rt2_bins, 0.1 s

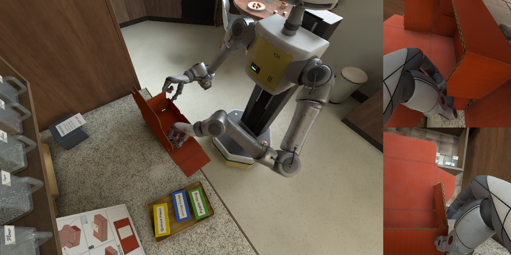R 626 -146 988, 76 32 -57, 65 -32 68, 20, tips 14 26 134, 15 77 136, 7 47 77, -11 44 69. L 727 68 950, 65 5 -76, -30 93 -19, 0, tips 19 -44 122, 20 -57 123, 7 -48 68, -11 -47 61. Base. Camera 845 403 1647, -29 -44 -85, -83 55 0

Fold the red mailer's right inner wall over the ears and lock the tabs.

0 128 128 127 128 123 127 214 128 126 128 128 130 128 128 128 128 128 128 128 128 128 128 128 128 128 255 128 128 128 128 128 128 128 128 128 128 128 128 128 128 128
